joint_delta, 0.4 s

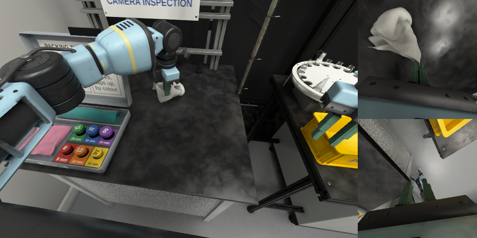R joints 134 62 -94 110 108 -98 71, 444 -308 171, -15 7 -99, -36 -93 -1, 26. L joints 118 12 -88 54 84 -92 -15, 655 123 86, 2 6 -100, -83 -55 -5, 2. Torso joints 370. Base. Head 8 50. Camera 204 11 467, 64 9 -77, 14 -99 0

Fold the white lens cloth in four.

R482487500462562514623500 L551508491583523439591498 B500500500
